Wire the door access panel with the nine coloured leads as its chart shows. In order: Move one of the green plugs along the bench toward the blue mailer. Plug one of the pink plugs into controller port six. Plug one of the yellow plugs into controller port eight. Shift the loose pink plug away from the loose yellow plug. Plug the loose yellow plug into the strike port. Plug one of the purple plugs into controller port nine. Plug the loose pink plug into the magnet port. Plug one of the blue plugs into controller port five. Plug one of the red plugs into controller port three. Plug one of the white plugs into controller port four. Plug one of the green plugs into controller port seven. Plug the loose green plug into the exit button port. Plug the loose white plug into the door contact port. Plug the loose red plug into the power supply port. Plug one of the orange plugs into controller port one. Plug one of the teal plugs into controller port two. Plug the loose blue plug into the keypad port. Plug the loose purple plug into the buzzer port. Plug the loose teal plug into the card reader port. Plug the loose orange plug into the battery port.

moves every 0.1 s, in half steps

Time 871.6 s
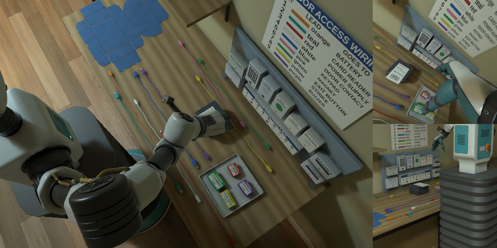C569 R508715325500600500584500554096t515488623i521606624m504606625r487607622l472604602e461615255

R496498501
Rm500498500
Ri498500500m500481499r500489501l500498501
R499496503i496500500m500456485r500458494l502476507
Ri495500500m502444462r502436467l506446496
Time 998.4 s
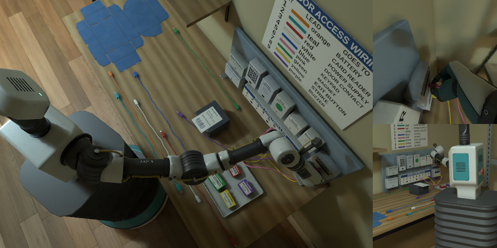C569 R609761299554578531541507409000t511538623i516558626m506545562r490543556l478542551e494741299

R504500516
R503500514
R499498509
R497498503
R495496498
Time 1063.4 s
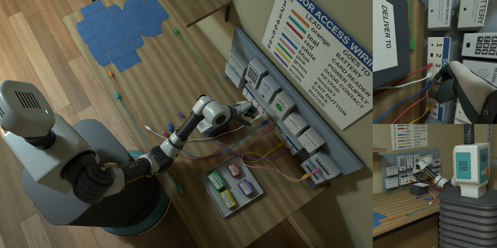C569 R555777356562570465547504588010t515529624i515565626m507543574r490540566l479539559e458777313

R481498495504560494500
R481498495503560497500
R481498495501558497500
R483496496502550499500
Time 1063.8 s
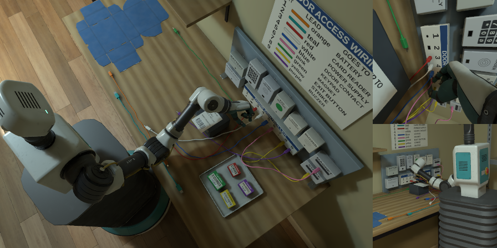C569 R551777355544570444578501563010t515529624i515565626m507543574r490540566l479539559e454775323

R485496495502540499500
R488494496502530499500
R490496497500520500500
hold
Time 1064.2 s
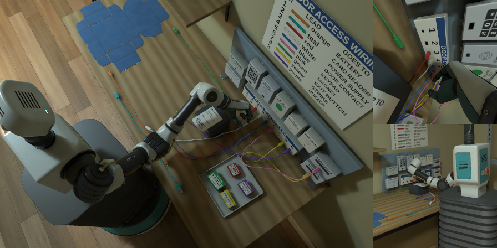C569 R548777354533571438588500547010t515529624i515565626m507543574r490540566l479539559e454771327

R496498500
hold
hold
B500500501
B500499511
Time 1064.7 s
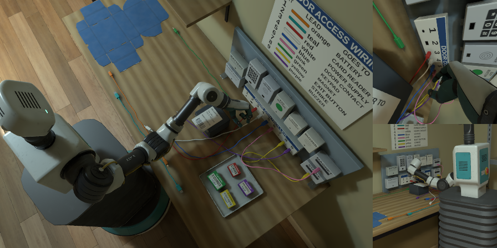C569 R548777354533571438588500547010t515529624i515565626m507543574r490540566l479539559e454771327

B501497528
B501495544
B501495549
B500496541
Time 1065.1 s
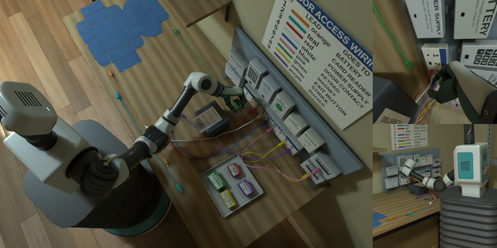C569 R543777373540571442582500557010t515529624i515565626m507543574r490540566l479539559e454771334

B500498523
hold
hold
hold
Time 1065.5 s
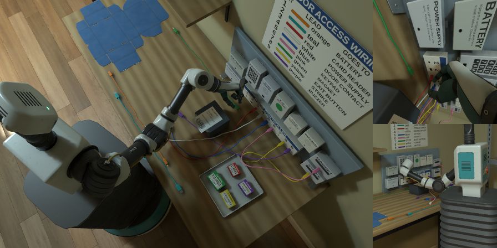C569 R541777377542571443580500559010t515529624i515565626m507543574r490540566l479539559e453771336

hold
R511498511
R519504523
R514526531500498500500
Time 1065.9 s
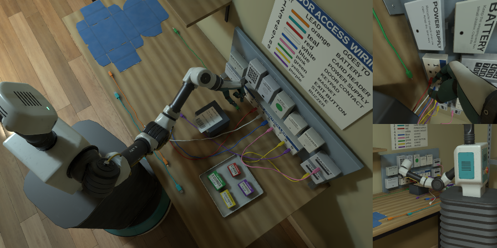C569 R544778379542571443581500559010t515529624i515565626m507543574r490540566l479539559e454769337

R500552532
R492558524
R494546513501500497500
R498532505
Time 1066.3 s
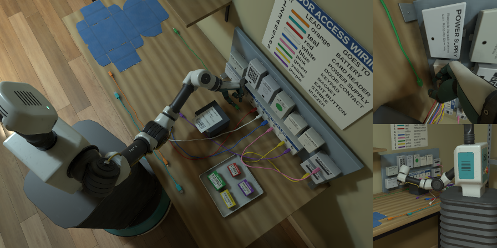C569 R544789384542570443580500560010t515529624i515565626m507543574r490540566l479539559e454769338

R499522503502502499500
R500510500
R498500501500500500500
R498496501
hold
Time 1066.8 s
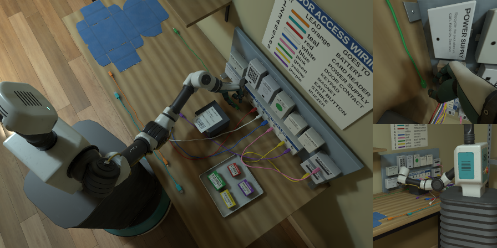C569 R544792384542571443580500559010t515529624i515565626m507543574r490540566l479539559e454769338

R497496499
R497500499
R497508499500502500500
R497516499
R496520501
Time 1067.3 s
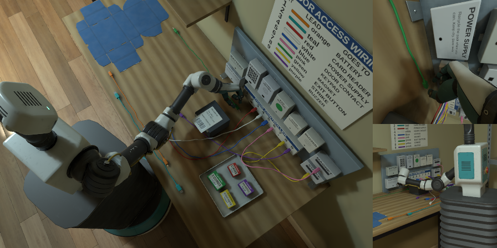C569 R544794384542571443581500559010t515529624i515565626m507543574r490540566l479539559e454769338

R496520501
R496516500
R497512499
R497508499
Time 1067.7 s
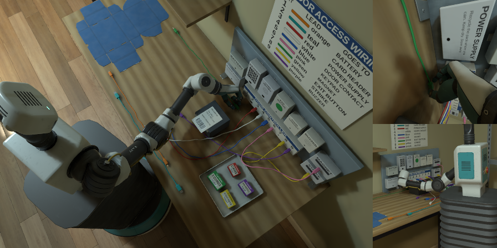C569 R544798384542571443581500559010t515529624i515565626m507543574r490540566l479539559e454770337

R497504499
hold
Ri500499500
Rt500505500i500494500
hold
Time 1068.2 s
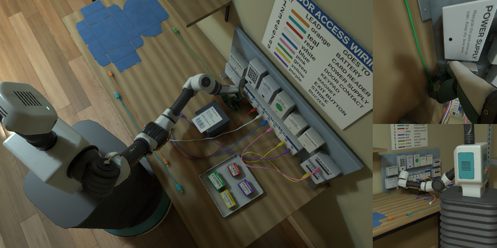C569 R544799384542571443581500559009t515530624i515565626m507543574r490540566l479539559e454770337

Rt500505500i500493500
Rt500505500i501492500
Rt500505500i501492499
Rt500501499i501495498
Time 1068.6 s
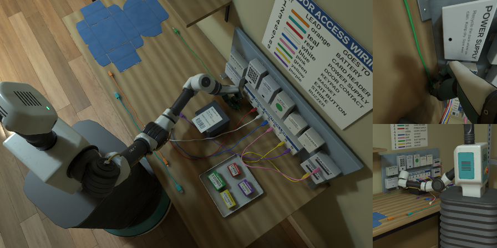C569 R544798384542571443581500559002t515535625i515560627m507543574r490540566l479539559e454770337

Rt501508497i502489496m500500499r500500499l500500499
Rt502514495i503484494m500500497r500500497l501500497
Rt502518494i503481493
Rm500500497r500500497
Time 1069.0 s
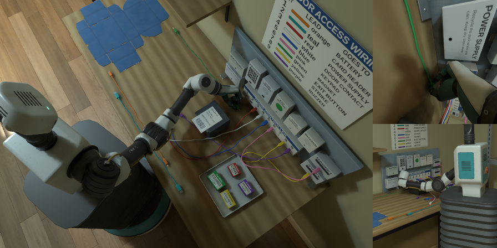C569 R544799384542571443581500559000t515535624i516558626m507543572r490540564l479539557e454770337

Rm500500497r500500497l501500497
Rt502517494m500500497
Rm500500497r500500497
Rm500500497r500500497l500500498
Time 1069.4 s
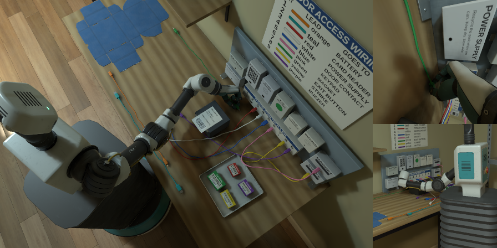C569 R544799384542571443581500559000t515536624i516558626m507544568r491540560l480539554e454770337

hold
R497496499t503520492i504479491m500500497r500501497l500501498
R497482497t504526488i506473487m500500497
R496462495500494500500t504527488i506472486m500500497l500501499
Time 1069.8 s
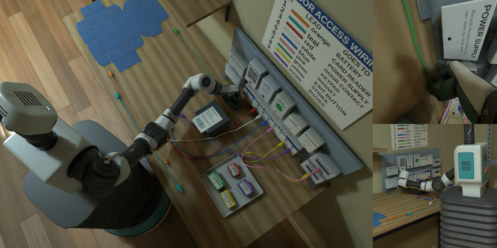C569 R544797384542571443581500559000t515536624i516558626m507544565r491541557l479540552e454770337

R497436493501486502500t503520492i504479491m500501498r499501499l500501499
R500420483502476506500t501512496i502486495m500501498r499501499
R513416461505464507500l500501499
R524422439505452509500t502513496r500501499
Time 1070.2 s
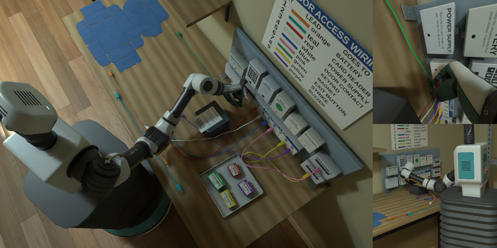C569 R546783379549574454567501574001t515535624i516558626m507545563r490542556l479541551e454773333

R533440425504446509500t502516494i503484494l500501500
R536456422503444507500t503519493i504481493r500501499
R531476426500444506500t503522492i504479491
R523486433497442503500t503524490i503475489
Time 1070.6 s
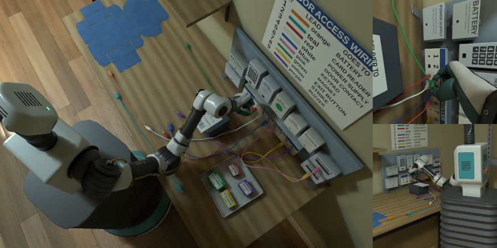C569 R554776365560577476534503594000t515536624i519558626m507545563r490543556l478542551e466778313

R516492442496442500500t504526489i502473487
R514496447496444500500t505527488i503472486
R513498450496444500500t506527488
R517500449496444500500
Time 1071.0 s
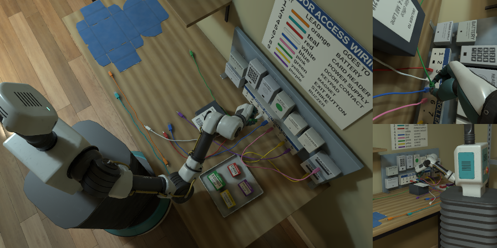C569 R557775355566575498495507600000t514536624i516558626m507545562r490543556l478542551e479774286

R518500446496446501500
R521498443499450503500
R528496438501454504500
R536496432504460505500
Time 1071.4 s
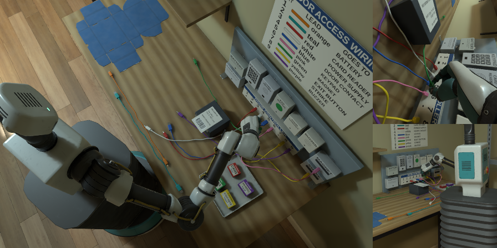C569 R562776344562576519461509592000t515536624i516557626m507545562r490543556l478542551e488757261

R544500436508470503500
R547502445511478500500t505524490i504475489
R543506466512484498500t504516494i502483493
R535506484511490496500t504513496i502487495
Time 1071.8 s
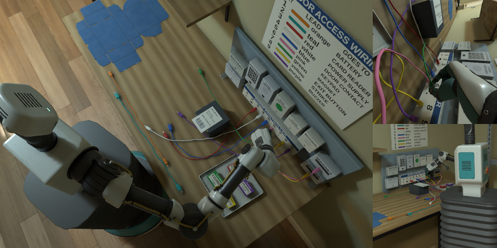C569 R572777335559574533448503585001t516536624i516558626m507545562r490543556l478542551e492746255

R523508498509494496500t503513496
R514504503507496495500t501513496
R505500502
R499498503
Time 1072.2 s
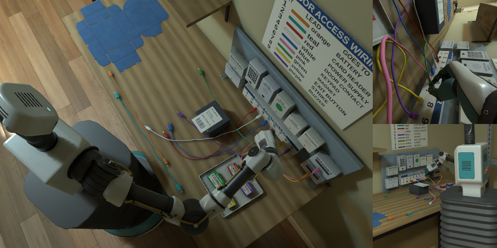C569 R575778335560571538446500584001t517535624i517558626m507545562r490543556l478542551e493748258

hold
hold
hold
R498506501502498499500
R501516502
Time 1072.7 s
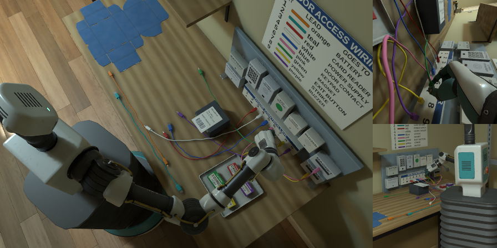C569 R575780336559571539446500584001t517535624i517558626m507545562r490543556l478542551e493748258

R501520502503498497500
R503516501503496497500
R501514502
R501510504
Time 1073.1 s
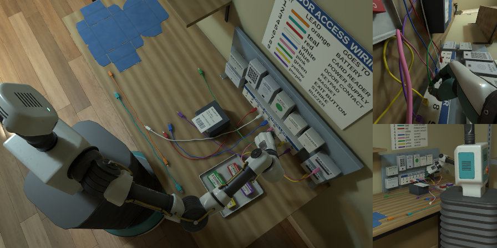C569 R576784336559569541444499583001t517535624i517558626m507545562r490543556l478542551e492751261

R501508504499498498500
R503504503
R503502503
R503498503
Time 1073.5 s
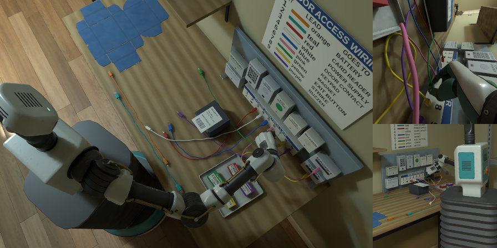C569 R577785337560569541443500582001t517535624i517558626m507545562r490543556l478542551e493752264

R501498504
R503496503
R504496505t499514495
R506496504
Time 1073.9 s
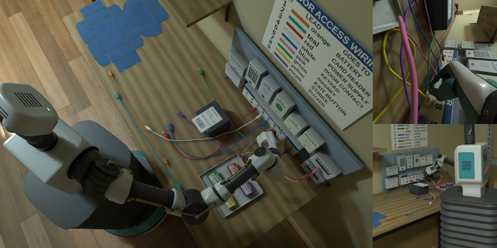C569 R579786338559569541443500582001t517535624i517558626m507545562r490543556l478542551e493752266

R504496505499498498500
R506494504499496496500
R506494504499496496500t501514495i502484494
R507494506497496497500t501517494i502482493
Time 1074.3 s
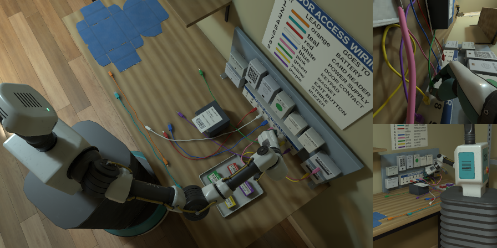C569 R580785339559569542441501581001t516536624i517558626m507545562r490543556l478542551e494752270

R506494504t501520493i503479492
Rt502522491i504476490
Rt502525489i504474488
R499496503502500499500t502527488i502471485
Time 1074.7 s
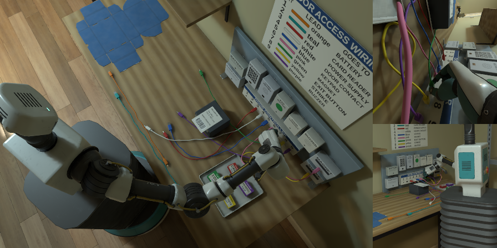C569 R580785339559569542440502580000t516537624i516558626m507545562r490543556l478542551e494752272

Ri505471486
hold
R503496501499500498500t503532484i506466482
R506496504499498498500t504534483i507465481
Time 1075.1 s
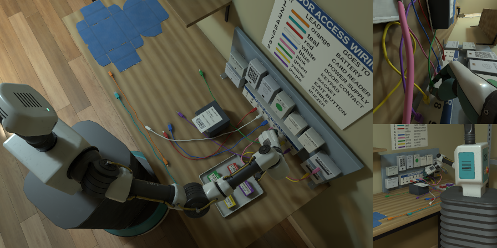C569 R581785339559569542440503580000t516537624i517558626m507545562r490543556l478542551e494752272

R508496505499496498500i507465480
R511494506497496497500
R514494508497496497500t503533483
R514496509497496497500
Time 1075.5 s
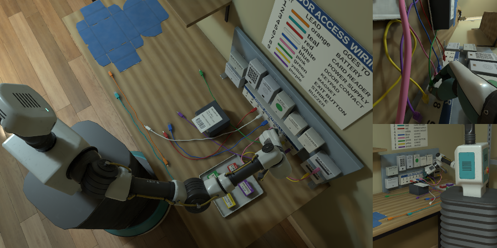C569 R581785339558569543437504578000t518537624i516558626m507545562r490543556l478542551e496751276

R516496509499496496500
R519496510498496494500
R516496509499496496500
R511494506499498496500
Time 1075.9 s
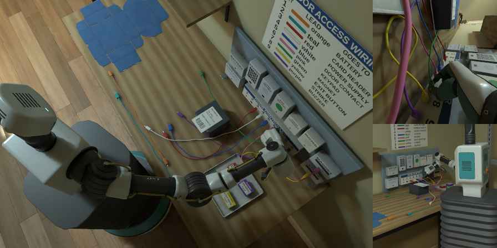C569 R583785340557570544434506575000t520538623i516559626m507545562r490543556l478542551e497749281

hold
hold
R504494505
R498496501
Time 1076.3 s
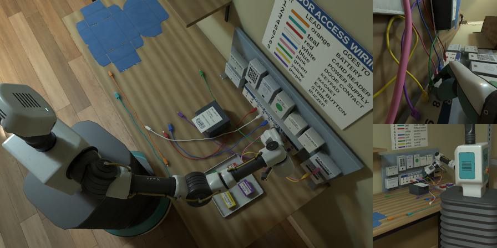C569 R582785340557569544434507575000t520538623i516559626m507545562r490543556l478542551e497749281

R496496500
R492496497
R491496499
R493496498t501529485i507466482
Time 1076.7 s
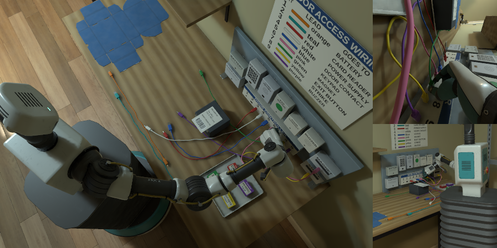C569 R582785340558569544434507575000t519538623i516558626m507545562r490543556l478542551e496751278

Rt500522491i505474488m500501499r500501499l500500499
Rt500521491i505474489
Rt500525489i505471487
Rt500514495i503485495m500500501
Rt500501500i500500499m500499501r500499501l500500501
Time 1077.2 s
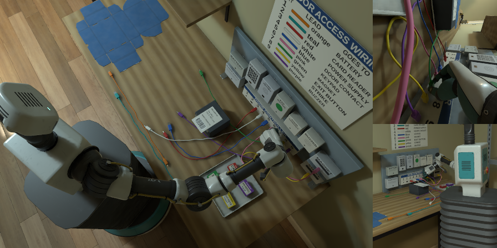C569 R582785340558569544435507575001t519537624i516559626m507546562r490543555l478542550e496751277

Rt500498500i499502500
Rt500496500i499504500
Rt499495500i499504500m500500502r500499502l501499502
R496494500t498495500i500503499m500499505l500499503
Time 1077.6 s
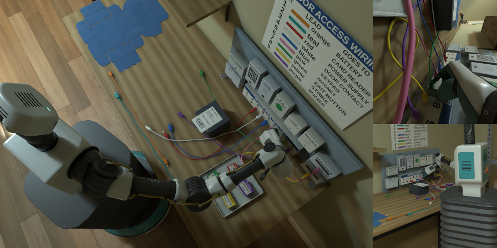C569 R582785339558569544435507575007t518532624i515563626m507545564r490542557l478541552e496751277

Rt498497500i500501499m500499504r500498506l501498505
Rt498499500m499499507r500499504l500499503
R491486499499500503500t498500500m499500504l501498504
R483472496494502507500m499501504r500500502
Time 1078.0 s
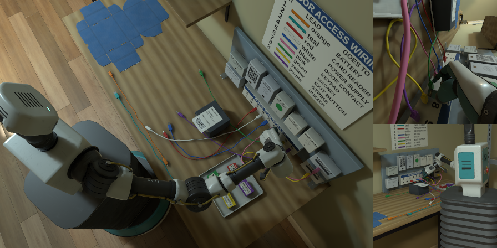C569 R581784340557570544434507575009t516530624i515564625m506544570r490541561l478539557e496751277

R468458500490504513500m500500502l501499503
R452454510484510519500m500500502r500500502
R437458526481520524500t500499500i500501500m500500502r500500502
R429470544482532531500m500500502r500500502l500500501
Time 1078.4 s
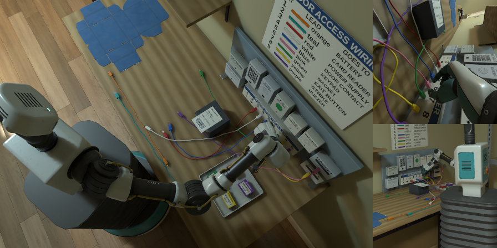C569 R571777342550581530441507581009t515530624i515564625m506544573r490541564l479539559e495751274

R428482553487542533500m500500502r500500502
R436488557491550531500
R445492551494552530500
R452496547497554531500
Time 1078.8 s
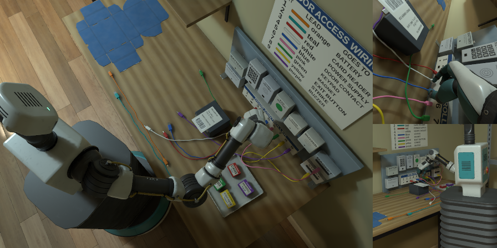C569 R559776352537592509471502596010t515529624i515565625m506544574r490541565l479539559e492758281

R455496543501554530500
R456496543503554529500
R458496540503554531500
R459496539505554530500
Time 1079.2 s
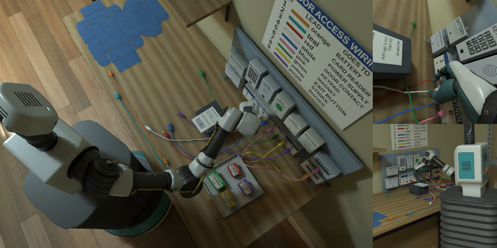C569 R550776360518598500508499600010t515529624i515565625m506544574r490541566l479539559e488764290

R459496539507554529500
R458498540509554529500
R456498541511554528500
R455500539513554527500
